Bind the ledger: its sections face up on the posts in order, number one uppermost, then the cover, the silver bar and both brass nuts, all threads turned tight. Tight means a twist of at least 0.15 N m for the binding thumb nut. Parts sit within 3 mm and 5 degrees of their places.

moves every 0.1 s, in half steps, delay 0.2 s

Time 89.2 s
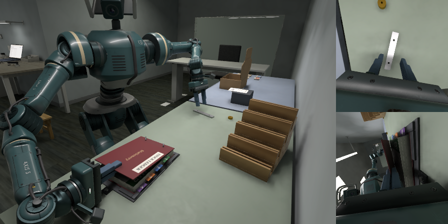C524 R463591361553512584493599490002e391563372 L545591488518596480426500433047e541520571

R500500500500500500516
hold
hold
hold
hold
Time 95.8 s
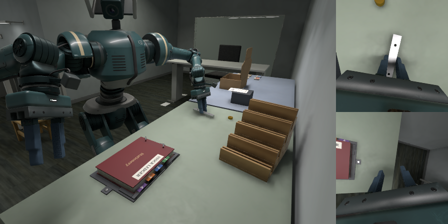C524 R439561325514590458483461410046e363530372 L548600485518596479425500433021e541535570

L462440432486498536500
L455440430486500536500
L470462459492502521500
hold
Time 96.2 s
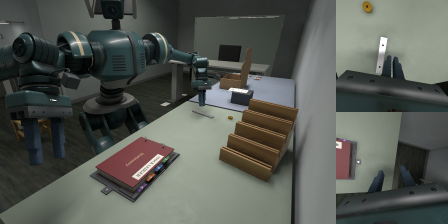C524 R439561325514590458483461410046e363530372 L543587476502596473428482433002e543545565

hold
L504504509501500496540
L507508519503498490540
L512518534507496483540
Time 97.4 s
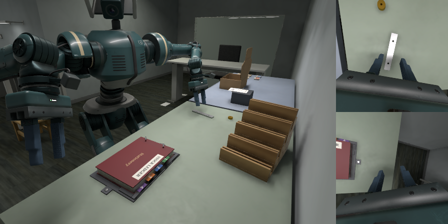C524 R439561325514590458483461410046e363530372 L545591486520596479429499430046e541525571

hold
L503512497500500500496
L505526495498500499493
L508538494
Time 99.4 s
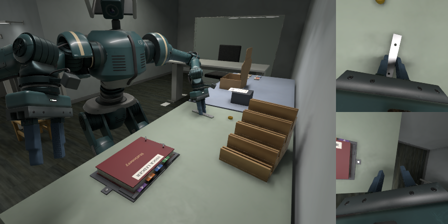C524 R439561325514590458483461410046e363530372 L547603484520596479429499430021e539541570

L489440478494498513500
L481436454491498525500
L469436430486500538500
L454430423485502541500
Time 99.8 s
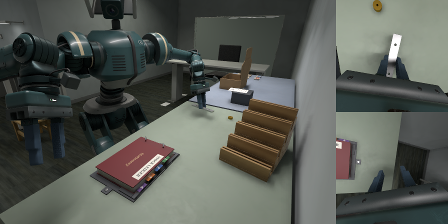C524 R439561325514590458483461410046e363530372 L546592481514596476430493429021e541538570

L445422427485504540500
L437416435488504536500
L431414442491502533500
L428416443495502528500
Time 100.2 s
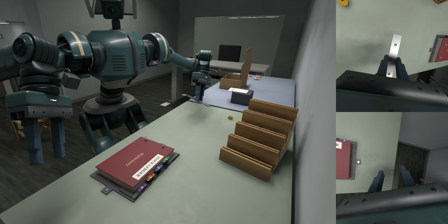C524 R439561325514590458483461410046e363530372 L534574463482592465437462433021e547556550

L424420442496502524500e533488401
L422426442499500518500e530476396
L422434437502498515500e526464389
L421448431506498510500e519456383
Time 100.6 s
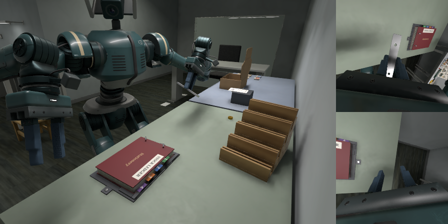C524 R439561325514590458483461410046e363530372 L520558452467587463443450434021e552556533

L420462427509496505500
L422478421511494499500
L423492417510492494500e480452381
L430512415509492488500e473448393
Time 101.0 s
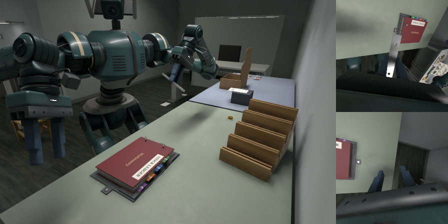C524 R439561325514590458483460410046e363530372 L502548437463587467448451430021e556548507

L438530415511490482500e460458396
L449548414511490476500
L461562415510490472500
L473576422509492467500
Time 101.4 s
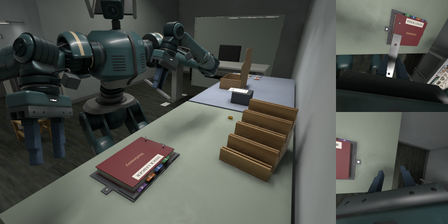C524 R439561325514590458483461410046e363530372 L487552418475593474448464423021e549538481

L486584428510492463500
L498584437507492465500
L507578450506494469500
L512568462505498472500
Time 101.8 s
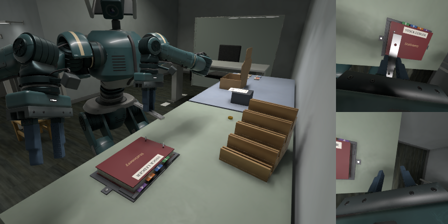C524 R439561325514590458483461410046e363530372 L482568402501598481446485417021e536534463

L512556470502498478500
L510540480500498484500
L506526487501500490500
L504512493
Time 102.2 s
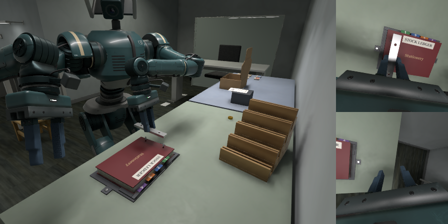C524 R439561325514590458483461410046e363530372 L484582394520597485447498416021e526534456

L501504498
hold
hold
L503504505
L508510508501500498500
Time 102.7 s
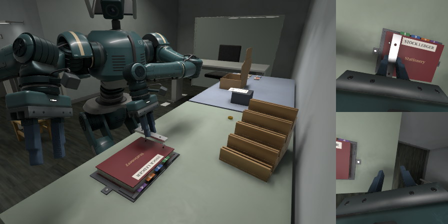C524 R439561325514590458483461410046e363530372 L484584393523596485446500416021e524535454

L511518511
L513520512499500498500
L510520509
L505518505501500498500
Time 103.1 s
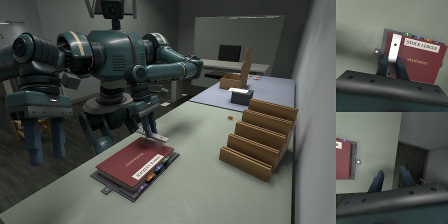C524 R439561325514590458483461410046e363530372 L486587395524596485446500416021e526537456

L501518502
L500516500
L500516500
L500518500
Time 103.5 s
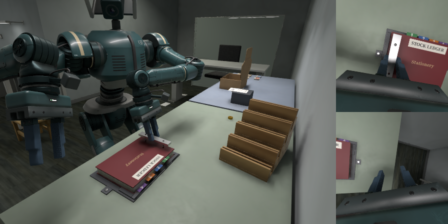C524 R439561325514590458483461410046e363530372 L487591396525596485446501416021e527538457

L500516500
L500512500
L500506500
hold
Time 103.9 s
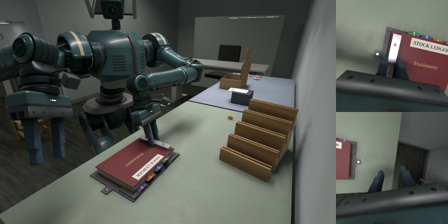C524 R439561325514590458483461410046e363530372 L487595396525596485446501416021e526540457

hold
L500500500500500500512
hold
hold
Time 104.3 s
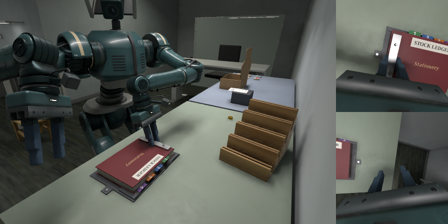C524 R439561325514590458483461410046e363530372 L487595396525596485446501416021e526540457

hold
L500494500500500500511
L500484500
L503472503500498500505
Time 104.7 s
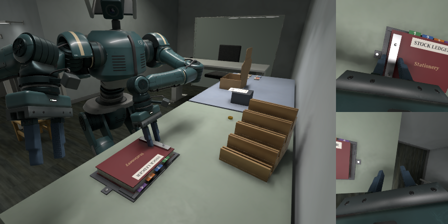C524 R439561325514590458483461410046e363530372 L487595396525596485446501416037e526540457

L512460509499494502500
L532462519501488504500
L560476533502480507500
L581492545502472507500
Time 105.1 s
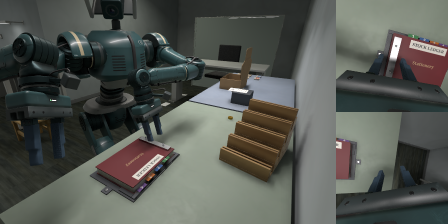C524 R439561325514590458483461410046e363530372 L489588397525596485449500414046e528538458

L594504550502468509500
L599510556504466509500
L600510560504464509500
L597510561502464509500
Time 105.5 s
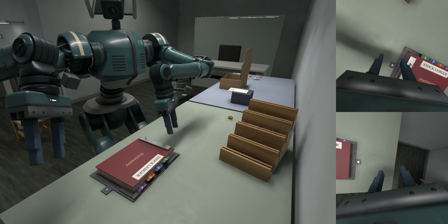C524 R439561325514590458483461410046e363530372 L507587407521597492468499405046e540538468

L595510563500464508500
L594510567502462509500
L591510568502462509500
L589510570500462508500
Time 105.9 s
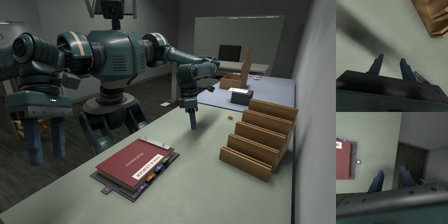C524 R439561325514590458483461410046e363530372 L528589421516599498496498400046e552540487

L588508571500462508500
L587508575500462508500
L585508577498462508500
L583508578498462506500
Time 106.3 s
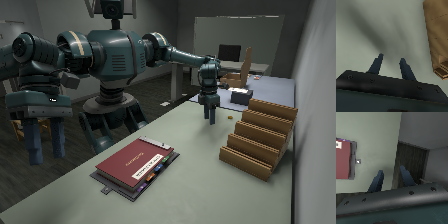C524 R439561325514590458483461410046e363530372 L550591439509600502528499404046e558541511

L582506580498462506500
L577504577498462506500
L569504574498466506500
L559504566497470505500
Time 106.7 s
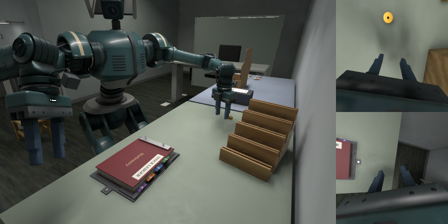C524 R439561325514590458483461410046e363530372 L566593454504600502552499414046e559540526

L549504557497474503500
L538502543499480502500
L525502530499488502500
L512502516500494500500
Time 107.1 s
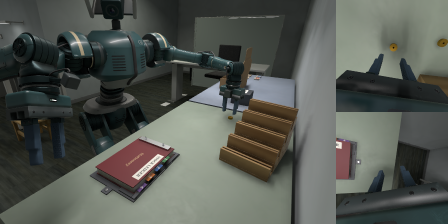C524 R439561325514590458483461410046e363530372 L579593469500600500570500429046e557538540

L505500505500496500500
hold
hold
L502512501500502500495
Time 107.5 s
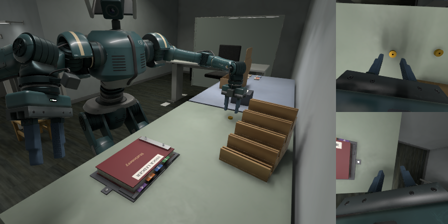C524 R439561325514590458483461410046e363530372 L581593471500600500573500431046e556537542

L502526501500500500492
L502538499500500500500
L502540499
L502532501
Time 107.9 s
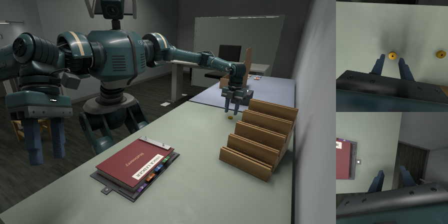C524 R439561325514590458483461410046e363530372 L581597471500600500572500431038e556538541

L502520501
L500510500
hold
hold
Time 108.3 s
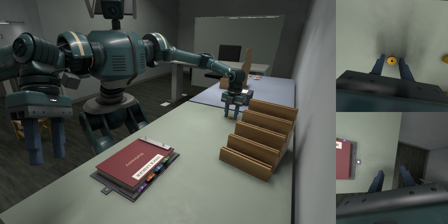C524 R439561325514590458483461410046e363530372 L581603471500600500572500431038e556541541

L500500500500500500461
hold
hold
hold
hold
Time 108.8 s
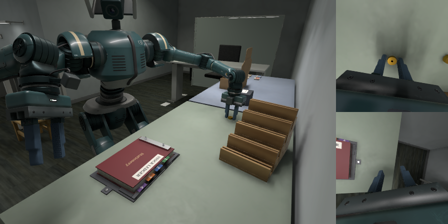C524 R439561325514590458483461410046e363530372 L581604471500600500572500431027e556541541

hold
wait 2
L500486500
L499472498
L487462486500502500500
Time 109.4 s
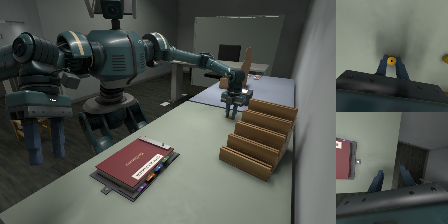C524 R439561325514590458483461410046e363530372 L581604471500600500572500431023e556541541

L470458471499508502500
L448466449501514504500e509494465
L429480433501518504500e512500449
L419488424501520504500
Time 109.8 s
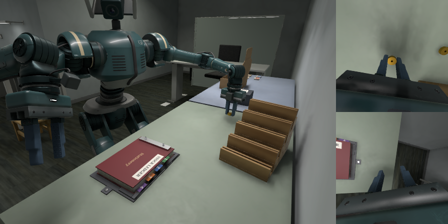C524 R439561325514590458483461410046e363530372 L577595466499600500569500428023e557539537

L413488423498520506500
L411488424498520506500
L410490426499520504500
L410490428501520502500
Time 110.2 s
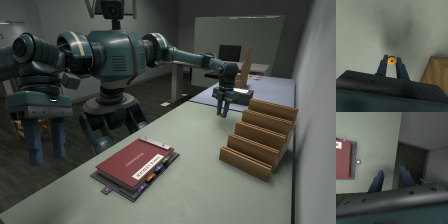C524 R439561325514590458483461410046e363530372 L561592452496600500559503420023e559540526

L409488430499522502500
L406488433499522502500
L404490435499520502500
L403490437500520500500
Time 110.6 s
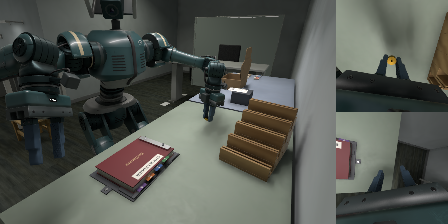C524 R439561325514590458483461410046e363530372 L539590434493600501544504410023e557543504

L402490441498520499500
L402490442498520499500
L401490444499520498500
L399490446499520496500
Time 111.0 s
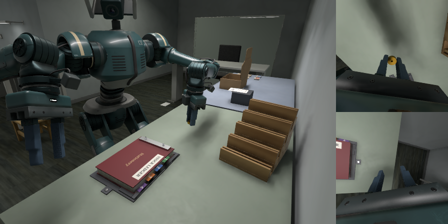C524 R439561325514590458483461410046e363530372 L520588422494600502531504405023e552543489

L399490450497520495500
L404492456497518497500
L411494460497516497500
L424496467497514497500
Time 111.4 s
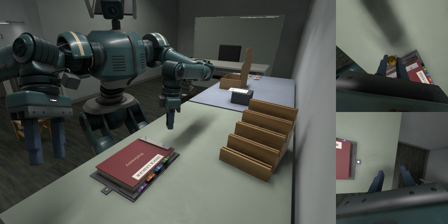C524 R439561325514590458483461410046e363530372 L498586410497600502517503401023e541542471

L438496475497512497500
L457496482499508498500
L474498489501506498500
L487500494
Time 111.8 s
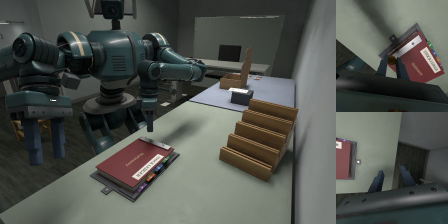C524 R439561325514590458483461410046e363530372 L481585403499600500506500400023e529540459

L496500499
L500500500498500501500
hold
L500500500500500500500
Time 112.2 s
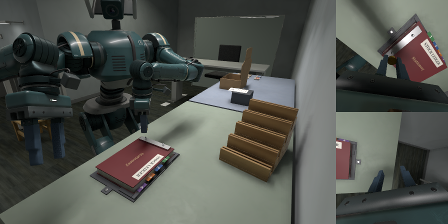C524 R439561325514590458483461410046e363530372 L478584401500600501503501400023e526540457

hold
L502504501
L504510501
L504516501
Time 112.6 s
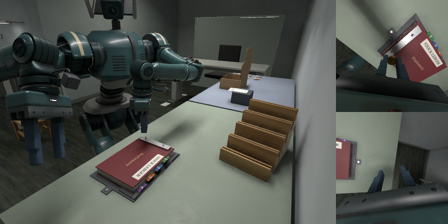C524 R439561325514590458483461410046e363530372 L478585401500600500503500400023e526540457

L504520501502500501500
L504520501
L502520499
L500516500
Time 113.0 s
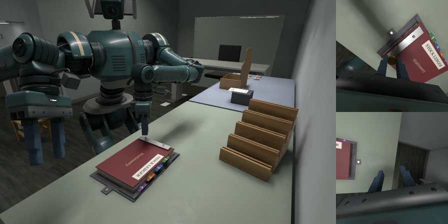C524 R439561325514590458483461410046e363530372 L478588401500600501503501400023e527541458

L500512500
L500512500
L500512500
L500510500
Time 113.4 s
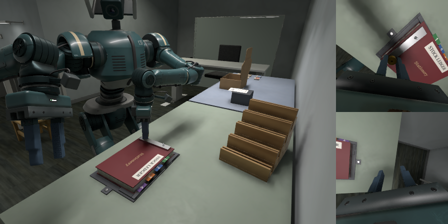C524 R439561325514590458483461410046e363530372 L479591401500600501503501400023e526543458

L500506500
L500506500
hold
hold
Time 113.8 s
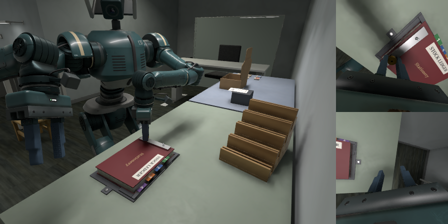C524 R439561325514590458483461410046e363530372 L479593401500600501503501400023e526544458

L500504500500546500508
L500502500500592500500
L500502500500610500500
L500502500500612500500
L500502500500612500500
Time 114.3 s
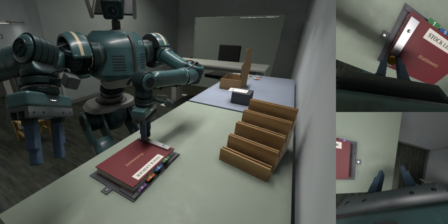C524 R439561325514590458483461410046e363530372 L479593401500600501461500408023e527542458

L500502500500612500500
L500502500500612500500
L502502501500612500500
L502502501500612500500
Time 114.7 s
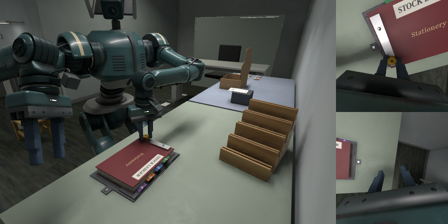C524 R439561325514590458483461410046e363530372 L479593401500600501405500468023e527539458

L502502501500612500500
L502502501500610500500
L502502501500610500500
L502502501500612500500
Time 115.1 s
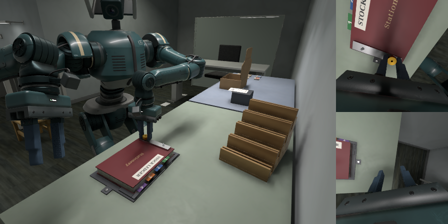C524 R439561325514590458483461410046e363530372 L478593401499600501413499549023e528536457

L502502501501612498500
L502502501501612498500
L502502501500612500500
L502502501500610500500
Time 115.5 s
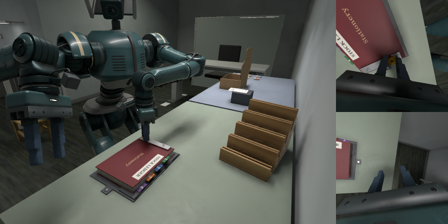C524 R439561325514590458483461410046e363530372 L478593401500600501478499598023e528533457

L502502501500610500500
L502502501500612500500
L502502501500612500500
L502502501500612500500
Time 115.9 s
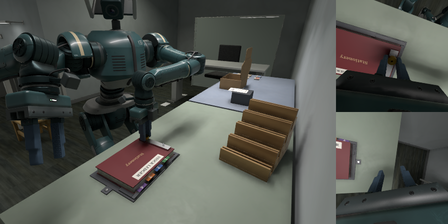C524 R439561325514590458483461410046e363530372 L478593401499600501558500582023e528532457

L502502501500612500500
L502502501500610500500
L502502501500596500500
L502502501500520500500
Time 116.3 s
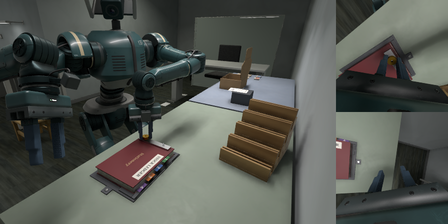C524 R439561325514590458483461410046e363530372 L479593401499600501599501512023e528530457

L500502500501436498510
L500502500501396498509
L500500500500386500500e501510502
L500498500500386500500
